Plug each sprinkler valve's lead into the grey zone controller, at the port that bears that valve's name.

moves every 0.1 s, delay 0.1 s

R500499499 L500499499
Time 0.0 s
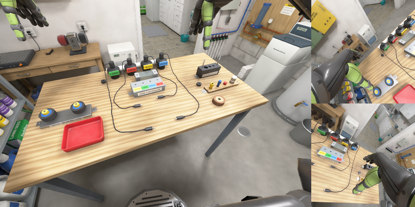C548 R534537354500600500488500599096t515488623i521606624m504606625r487607622l472604602e599525301 L412530349501600500513500401096t515512623i521394624m504394625r487393622l472396602e384526272

B499496503
B498485510
B496471520
B494458530
B493449536
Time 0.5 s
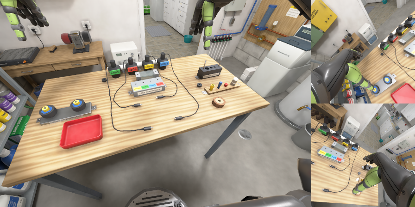C548 R535537354500600500488500599096t515488623i521606624m504606625r487607622l472604602e600525300 L413531349501600500513499401096t515512623i521394624m504394625r487393622l472396602e385526274

L505497498 B493444538
B493445538
B494450536
B495458530
B496469522
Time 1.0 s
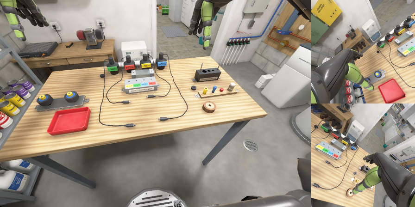C548 R534537354499600500488500599096t515488623i521606624m504606625r487607622l472604602e596525300 L412530349500600500513500401096t515512623i521394624m504394625r487393622l472396602e381526274

B498484512
hold
hold
hold
hold
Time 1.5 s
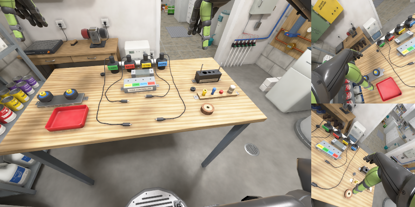C548 R534537354500600500488500599096t515488623i521606624m504606625r487607622l472604602e598525301 L412531349501600500513499401096t515512623i521394624m504394625r487393622l472396602e385526272

hold
hold
hold
hold
R499499499
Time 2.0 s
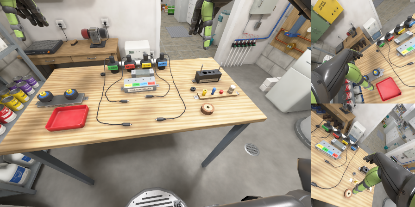C548 R534537354499600500488500599096t515488623i521606624m504606625r487607622l472604602e598525301 L412530349501600500513500401096t515512623i521394624m504394625r487393622l472396602e384526272

hold
R501497499 L501496499
R501490499e500491500 L501489499e500491501
R500481498e500482500 L501481498e500482500
R500476499e499478500 L500476498e500478500
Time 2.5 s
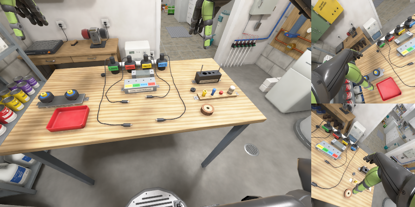C548 R534537354500600500488500599096t515488623i521606624m504606625r487607622l472604602e598526301 L412530349501600500513500401096t515512623i521394624m504394625r487393622l472396602e385527272

R500476499e499479501 L500477499e501479501
R501479499e500480501 L501479499e500479501
R501486499e501485500 L501486499e499485500
hold
hold
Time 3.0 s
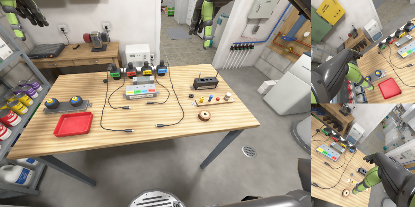C548 R534537354500600500488500599096t515488623i521606624m504606625r487607622l472604602e599526301 L412530349501600500513500401096t515512623i521394624m504394625r487393622l472396602e384526272

L500499498
hold
hold
hold
Ri498500500m500487500r500495501
Ri496500500m500461491r500472499l501485506
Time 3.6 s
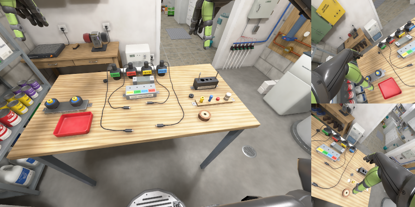C548 R534537354500600500488500599096t515488623i521606624m504606625r487607622l472604602e599525301 L412530349501600500513500401096t515512623i521394624m504394625r487393622l472396602e384526272

Ri495500500m501443468r501440477l505454502
Rm502453453r502441452l507437478
Ri498500500m502476459r505466447l506452454
Rm501494479r503492467l504481457
Rm501499493r500499492
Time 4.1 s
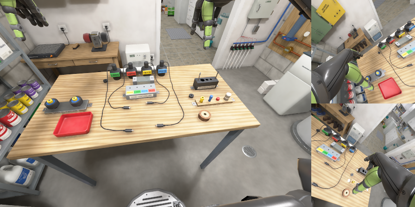C548 R534537354500600500488500599071t515488623i516604624m506544578r490540573l478537574e599525301 L412530349501600500513500401096t515512623i521394624m504394625r487393622l472396602e384526272

Rm500500498r500500498l501500495
Rr499500498l501500498
Li499500500m500513500r500505501
Li497500500m500539491r500528499l501515506
Li495500500m501557468r501560478l505546502
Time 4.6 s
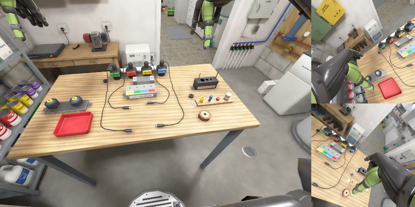C548 R534537354500600500488500599072t515488623i516605624m506543574r490540567l479539560e599525301 L412530349501600500513500401096t515512623i521394624m504401625r488396622l472396602e384526272

Li495500500m502547454r502559452l507563478
Lm502523459r504535447l506548454
Ll503520458
Lr500500488l501501479
Lr500500497l500499493
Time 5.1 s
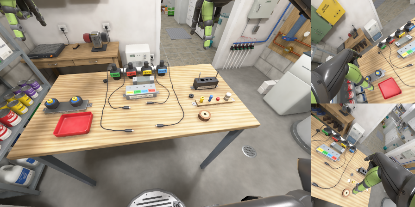C548 R534537354500600500488500599072t515488623i516605624m506543574r490540567l479539560e599525301 L412530349501600500513500401072t515512623i515395624m506456575r490460568l478462564e384526272

Ll500499497
Ll501500498
Ll501500499
hold
R499500498500500501500
R495501498499500504500
R491503497498500507500
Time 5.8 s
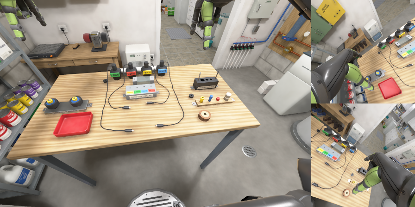C548 R534537354498600499488500599072t515488623i516605624m506543574r490540567l479539560e599525301 L412530349501600500513500401072t515512623i515395624m506456574r490460566l479461560e384526272

R487504495496501510500
R482505493494501514500e502505501
R478506492493502517500e503505500
R474506490491503520500e503508501
R471504487488504524500e503511502
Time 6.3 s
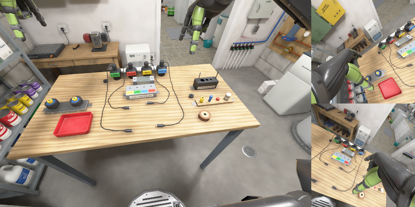C548 R523541351474596490489507599072t515488623i516605624m506543574r490540567l479539560e599528301 L412530349501600500513500401072t515512623i515395624m506456574r490460566l479461560e384526272

R469501484484505527500e504514502
R468498482481506529500e504513501
R468493481477507531500e504514501
R470488481472509532500e504514501
R472483482468510533500e506517500
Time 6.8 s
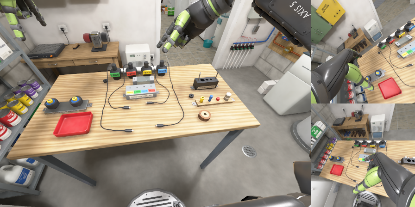C548 R504538342428561468489536593072t515488623i516605624m506543574r490540567l479539560e602535302 L412530349501600500513500401072t515512623i515395624m506456574r490460566l479461560e384526272

R476478484463511534500e505517500
R482473488458511535500e506519499
R489470494454512535500e506519498
R496470500449511534500e508519496
R502471507445510533500
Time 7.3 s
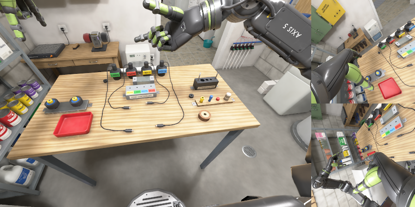C548 R492522336407477473466580549072t515488623i516605624m506543574r490540567l479539560e605544301 L412530349501600500513500401072t515512623i515395624m506456574r490460566l479461560e384526272

R508474512443508532500
R512478514441506532500
R514485516439504532500
R515493517437502531500
R517503519437501530500
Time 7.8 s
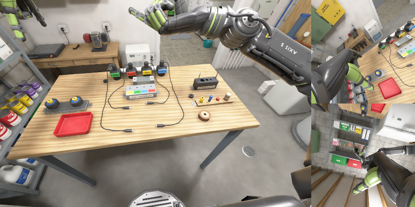C548 R499509347439433542421554471072t515488623i516605624m506543574r490540567l479539560e609552298 L412530349501600500513500401072t515512623i515395624m506456574r490460566l479461560e384526272

R518514519437500530500
R517524518437501529500
R516533516438502529500e506510493
R515540511440503528500
R514545505442504527500
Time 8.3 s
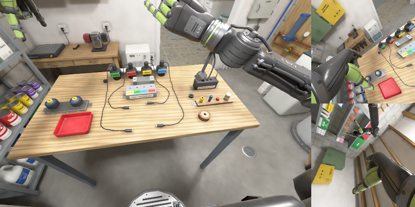C548 R509524359465495594417456466072t515488623i516605624m506543574r490540567l479539560e613557294 L412530349501600500513500401072t515512623i515395624m506456574r490460566l479461560e384526272

R512549499444506525500e505508493
R511551494446508523500e505506493
R511550489449510521500e505505493
R510549484453511519500e505504493 L500499499
R510547480457512516500
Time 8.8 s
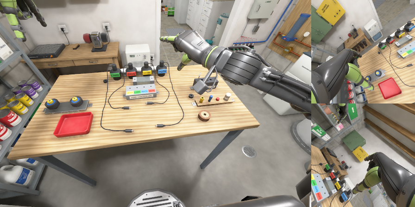C548 R515555356462565566448426543072t515488623i516605624m506543574r490540567l479539560e616562290 L412530349501600500513500401072t515512623i515395624m506456574r490460566l479461560e384526272

R510543477460513513500
R510539475463513510500
R510535475468513508500
R509530476472513505500
R508525477475512504500
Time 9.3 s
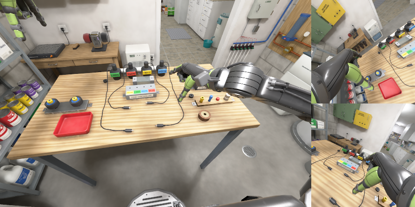C548 R520578342455586522479466592072t515488623i516605624m506543574r490540567l479539560e618564286 L412530349501600500513500401072t515512623i515395624m506456574r490460566l479461560e384526272

R508520479479510503500
R507516482484508501500
R506512485488506500500
R504509489491505500500
R502505493495503500500
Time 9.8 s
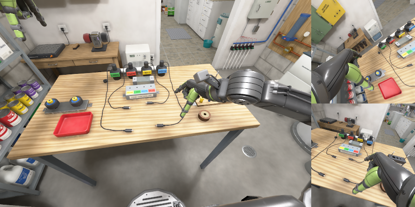C548 R524588331453588501496497600072t515488623i516605624m506543574r490540567l479539560e619564284 L412530349501600500513500401072t515512623i515395624m506456574r490460566l479461560e384526272

R501501496498501500500
hold
hold
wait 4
R500498499
hold
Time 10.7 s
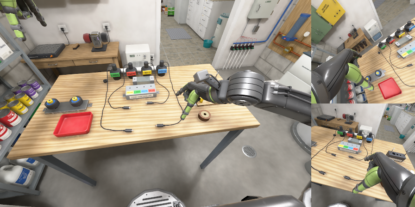C548 R524589330453588499498500600072t515488623i516605624m506543574r490540567l479539560e619564284 L412530349501600500513500401072t515512623i515395624m506456574r490460566l479461560e384526272

hold
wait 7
R497509498t500504501i500496501 L507507493500501498500t500496501i500508501
R494520497t500512501i500489501 L514517487500501496500t500488501i500517498
R491529497t500511501i500488501 L520527483501501494500t500489501i500516497
R490535497t500512499i500486495 L523532480501502493500t500488499i500515487
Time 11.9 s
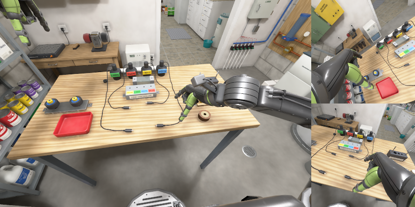C548 R523593330453588499498500600064t515492624i516600625m506543574r490540567l479539560e619566285 L415534346503600500512499401063t515508624i515404625m506456574r490460566l479461560e382529271

R489538497t500510494i500487488 L525536478500502492500t500490494i501513485
R490537497t500512487i500487483 L526538478500502492500t500488487i501511488
R492532498500500500500t501511484i501490487 L526539480501502492500t500488484i501510495e488518484
R494524498t501510488i501490494 L526539481501503492500t501489488i501509499
R497512498t501513494i501490499 L525541481500503492500t501488493i501506499
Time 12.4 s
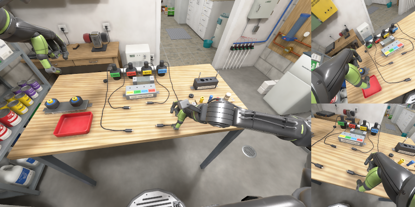C548 R518613329453588499498500600033t516512613i516578609m506543574r490540567l479539560e615577285 L430554336517599501509500400032t516488613i516426608m506456574r490460566l479461560e375540263

R499503499i501495500 L524542482500502492500t501490498
Rt500502499i500500499 L523542485500502492500t500495498i501507497m500500499r500500499l500500499
Rt500504497i501494497m500500499r500500498l500500498 L522543486500502492500t500502500i500501500m500501500r500499500
Rt500499499i500498500m500500501r500500499l500500499 L522545487501502493500t500501500i500499501
Rt500503500m500500501 L521545488501502493500t500495499i500503499m500500499r500500499
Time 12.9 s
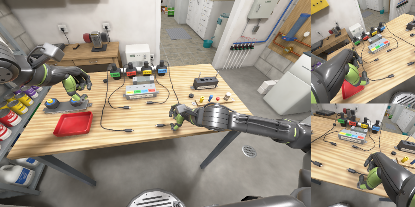C548 R517616329453588499498500600018t517523606i517569607m506543574r490540566l479539560e614579285 L443577327531595500504499400015t517476606i518435606m506456574r490460566l479461559e371550257

Rt501508498i501493498m500500499r500501499l500500499 L519546490500502493500t501485495i502513494m500500497r500500497l500499498e500516496
Rt501502501i500501501m500501500r500500501l500500501 L517547492500501493500t500498500i500501500m500499500r500501500l500499500e500516497
Rt500499501m500501500 L516547494501501494500i499494502m500500502r500500501l500500501
Rm500500501r500500501 L515546496501502495500m500500502
L511537498501502495500t500503501
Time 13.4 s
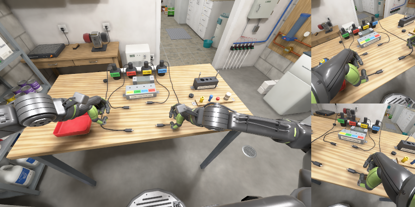C548 R517616329453588499498500600013t517528606i518567608m506544574r490540566l478539560e614579286 L454603323542591500501499400009t517471605i518437606m506456573r490460565l479461559e370560255

L507529499
L504515499500500498500
L502504499
hold
hold
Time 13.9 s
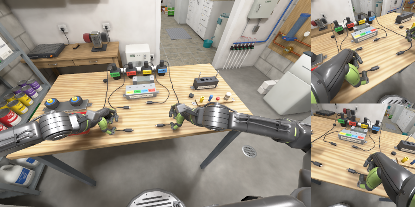C548 R517616329453588499498500600015t517526607i517568608m506544574r490540566l478539560e614579286 L457616322547588500499500400014t517474606i517432607m506457574r490460566l479461560e371567255

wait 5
L500498499
hold
hold
hold
R490501500 L510501498501499500500
R480505500 L521504498
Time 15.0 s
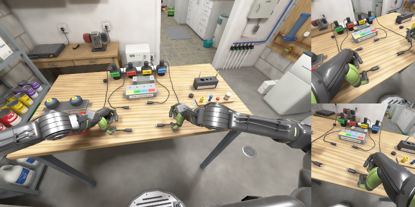C548 R517616329453588499498500600015t517526607i517568608m506544574r490540566l478539560e614579286 L457615322547588500500500400014t517474606i517432607m506457574r490460566l479461560e371567255

R477513500 L525512499
R479519501 L523518499500499500500
R487519500e488512503 L515519498
R495515499e496506499 L506516498
R499511498500501501500 L502511499
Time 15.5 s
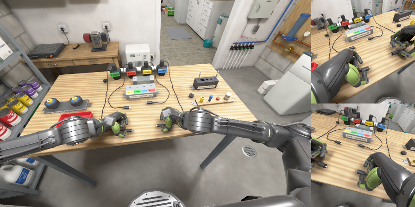C548 R507624329454589499498500600015t517526607i517568608m506544574r490540566l478539560e605588291 L468623322547588501501500400014t517474606i517432607m506457574r490460566l479461560e377575263

R500507498 L500507499
hold
L500500499
hold
hold
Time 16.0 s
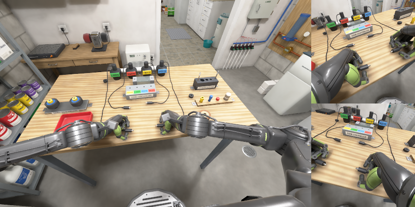C548 R506627329453588499498500600015t517526607i517568608m506544574r490540566l478539560e605590290 L468627322547588501501500400014t517474606i517432607m506457574r490460566l479461560e378577263

L500499499
hold
hold
R501501500
R500502500
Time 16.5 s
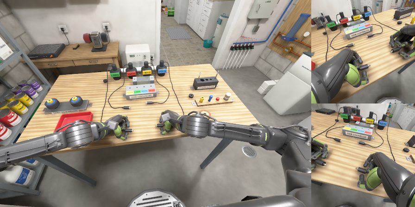C548 R506627329453588499498500600015t517526607i517568608m506544574r490540566l478539560e605589290 L468627322547588501501500400014t517474606i517432607m506457574r490460566l479461560e378577263

hold
hold
hold
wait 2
Ri499500500 L500500499
Rt500501500 L500502499
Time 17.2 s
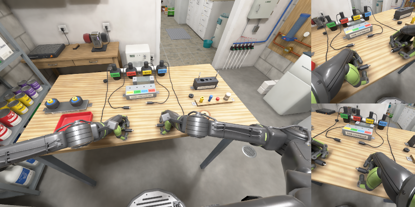C548 R506627330453588499498500600015t517526606i517568608m506544574r490540566l478539560e605590290 L468627322547588501501500400014t517474606i517432607m506457574r490460566l479461560e378577263

hold
hold
hold
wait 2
Rt500505500i500495500 Lt501495500i501504500
hold
